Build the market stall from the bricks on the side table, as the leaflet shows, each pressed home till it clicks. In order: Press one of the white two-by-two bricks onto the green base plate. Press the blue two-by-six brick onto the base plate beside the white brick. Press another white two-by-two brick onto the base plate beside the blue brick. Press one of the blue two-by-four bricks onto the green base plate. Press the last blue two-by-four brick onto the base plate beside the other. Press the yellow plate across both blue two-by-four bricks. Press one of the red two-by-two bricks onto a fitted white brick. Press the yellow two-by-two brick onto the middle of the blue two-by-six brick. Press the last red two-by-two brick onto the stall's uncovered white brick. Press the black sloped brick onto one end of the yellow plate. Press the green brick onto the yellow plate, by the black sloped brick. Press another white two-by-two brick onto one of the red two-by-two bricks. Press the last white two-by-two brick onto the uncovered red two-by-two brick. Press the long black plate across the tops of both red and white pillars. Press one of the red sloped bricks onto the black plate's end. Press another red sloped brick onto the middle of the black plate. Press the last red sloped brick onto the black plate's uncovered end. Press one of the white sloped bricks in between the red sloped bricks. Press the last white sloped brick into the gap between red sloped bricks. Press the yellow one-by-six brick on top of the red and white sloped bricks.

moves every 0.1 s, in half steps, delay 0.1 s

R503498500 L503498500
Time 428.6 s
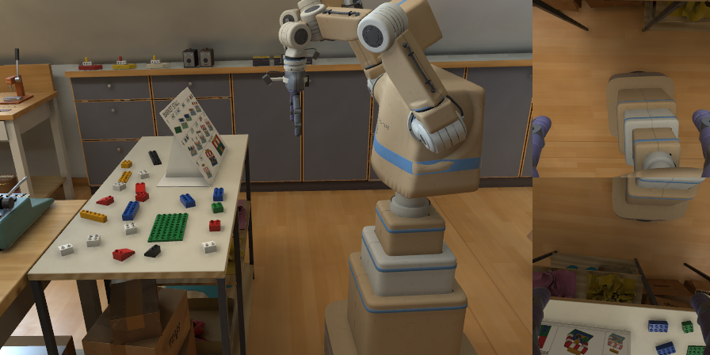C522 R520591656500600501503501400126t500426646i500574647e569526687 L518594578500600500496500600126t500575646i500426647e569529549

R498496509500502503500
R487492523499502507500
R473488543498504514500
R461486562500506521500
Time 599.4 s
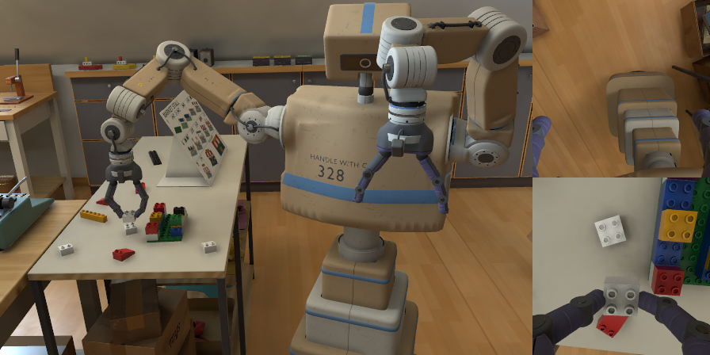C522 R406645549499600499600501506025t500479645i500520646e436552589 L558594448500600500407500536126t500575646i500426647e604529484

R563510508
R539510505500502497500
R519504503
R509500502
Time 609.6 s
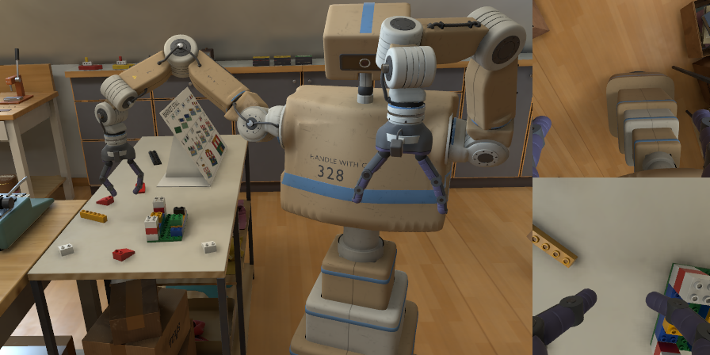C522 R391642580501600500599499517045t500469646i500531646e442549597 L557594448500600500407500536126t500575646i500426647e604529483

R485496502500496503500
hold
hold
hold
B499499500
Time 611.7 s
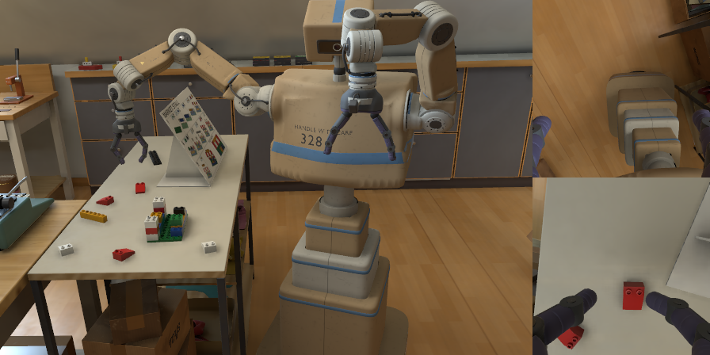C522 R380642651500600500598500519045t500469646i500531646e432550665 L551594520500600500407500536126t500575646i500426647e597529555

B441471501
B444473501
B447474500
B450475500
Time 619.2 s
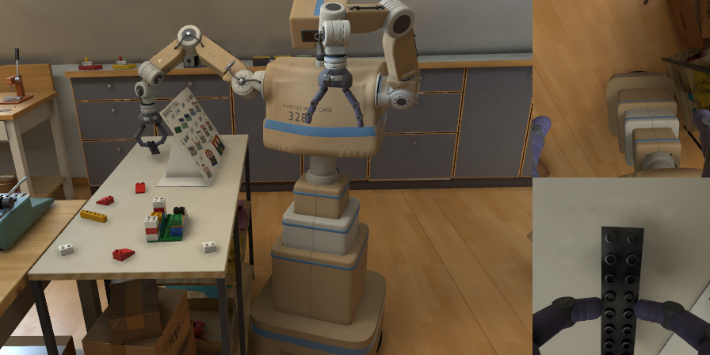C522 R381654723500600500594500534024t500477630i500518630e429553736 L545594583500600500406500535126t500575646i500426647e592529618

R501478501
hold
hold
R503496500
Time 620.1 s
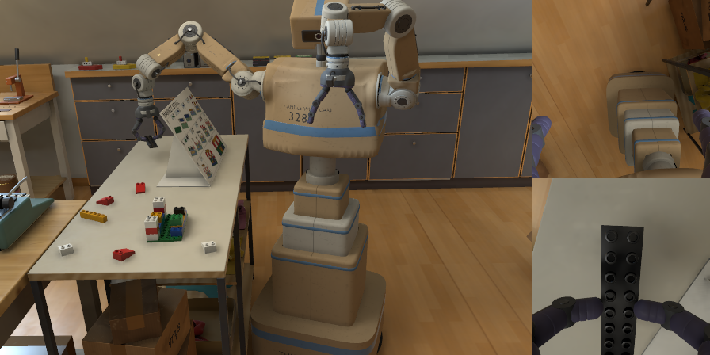C522 R380649716500600499593500536024t500477630i500518630e429550731 L547594580500600500406500533126t500575646i500426647e592529616

B535511532
B541513537
B545515541
B546515543
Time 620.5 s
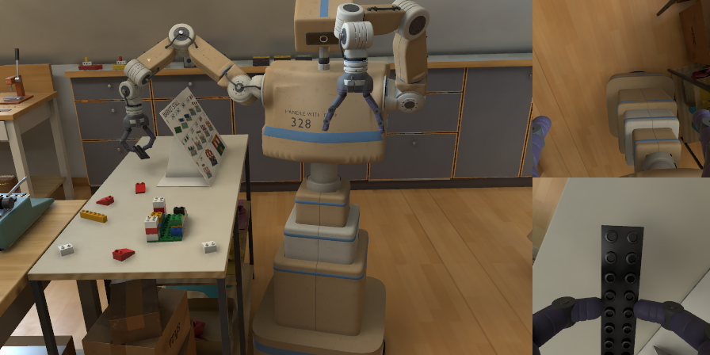C522 R377648681500600500589500545024t500477630i500518630e425550704 L557594563500600500403500524126t500575646i500426647e598529605

B547515544
B545515542
Rt500504498 B543514539
B536511533
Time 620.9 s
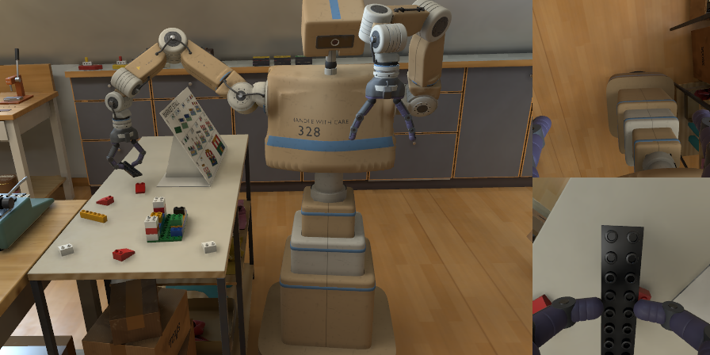C522 R379648638500600500583500556024t500477630i500518630e423550667 L573594544500600500401500511126t500575646i500426647e608529591

B531510529
B523507522
B515504513
hold
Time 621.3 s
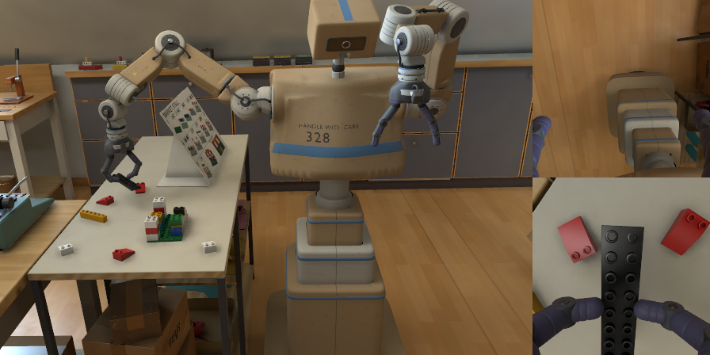C522 R382648612500600500578500562024t500477630i500518630e425550642 L583594533500600500400500503126t500575646i500426647e615529583

hold
hold
hold
hold
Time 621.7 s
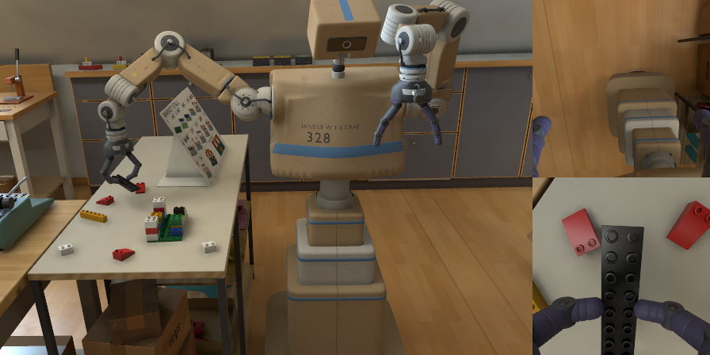C522 R382649611500600500578500563024t500477630i500518630e425550639 L583594533500600500400500503126t500575646i500426647e616529582

R515480484500508500500
R532462464500516500500
R552460439500526500500
R565470419500534500500
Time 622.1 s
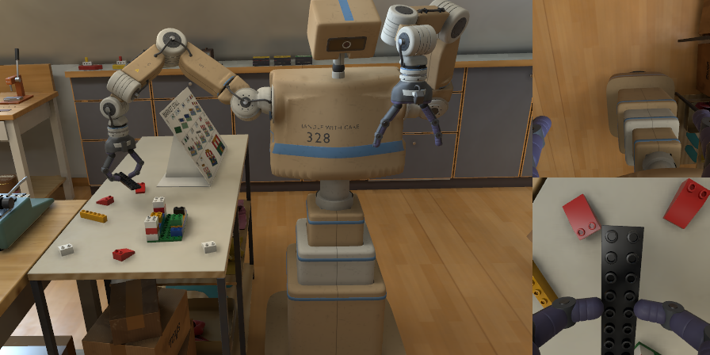C522 R387644605500600500583500556024t500477630i500518630e426548639 L583594533500600500400500503126t500575646i500426647e616529581

R570484413501536499500
R573494410500538497500
R573498407499540499500
R572504411499538499500
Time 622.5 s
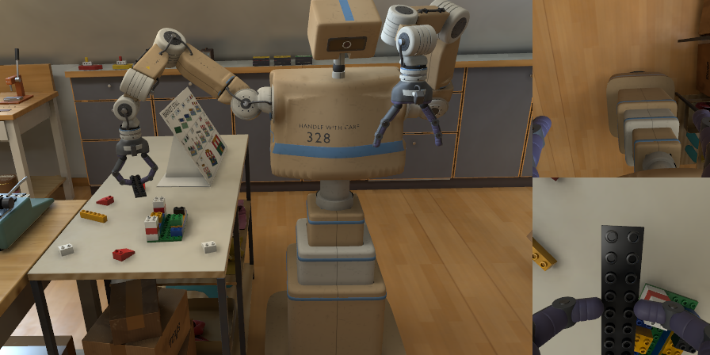C522 R402641586500600500595500531024t500477630i500518631e425547633 L583594533500600500400500503126t500575646i500426647e616529581

R565516421499534499500
R554526433499528499500
R540526453499520499500 L502498504
R524520473499512499500t500504499i500494498
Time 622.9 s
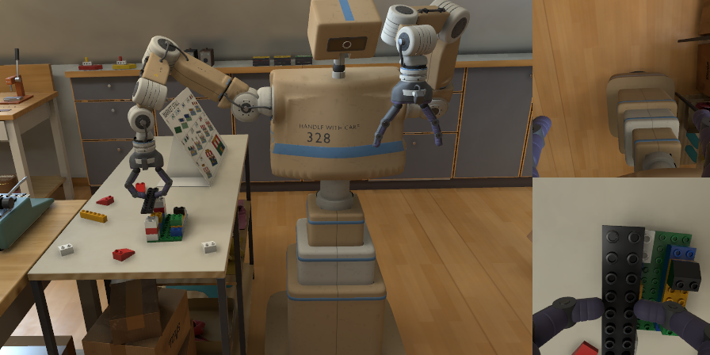C522 R415646569500600501600500508024t500478629i500518630e422552620 L583594533500600500400500503126t500575646i500426647e616529582

R512510489
hold
hold
L503498503
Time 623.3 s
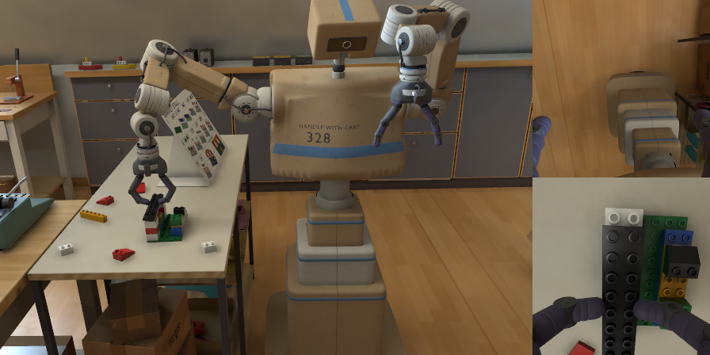C522 R417648567500600500600500504023t500478630i500518631e421554616 L583594533500600500400500503126t500575646i500426647e616529582

hold
hold
hold
hold
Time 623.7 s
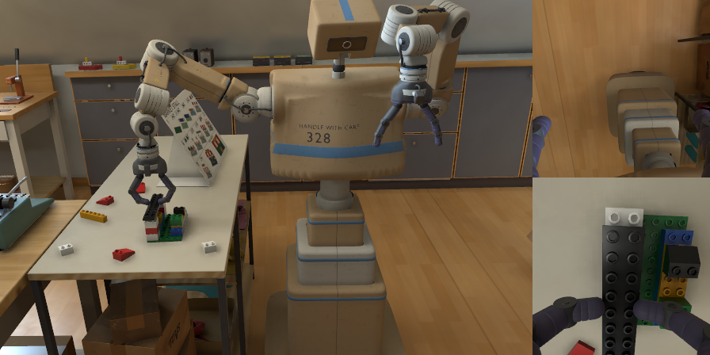C522 R417648566500600500600500504023t500478630i500518631e421554616 L583594533500600500400500503126t500575646i500426647e616529582

R503496500
hold
hold
hold
R500498500504498501500
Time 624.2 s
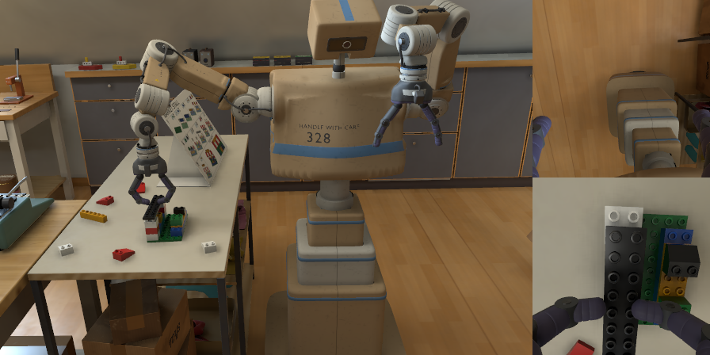C522 R417648566500600500600500504020t500479630i500516630e421554616 L583594533500600500400500503126t500575646i500426647e616529582

R500500500508498500500
R500502500
R501502501
R502502504
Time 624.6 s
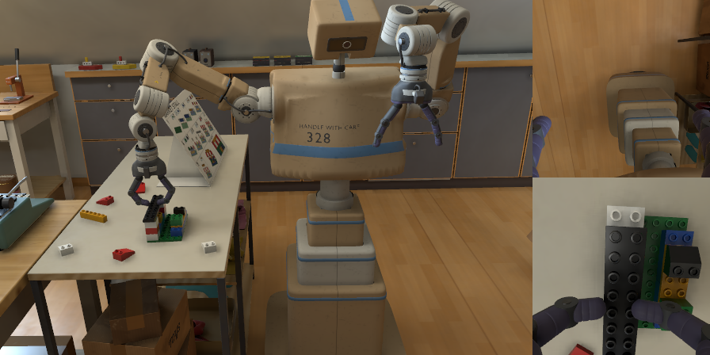C522 R416649566501600504600499505020t500479630i500516630e422553613 L583594533500600500400500503126t500575646i500426647e616529582

R502502504
R501502501
R501502501
R501502501
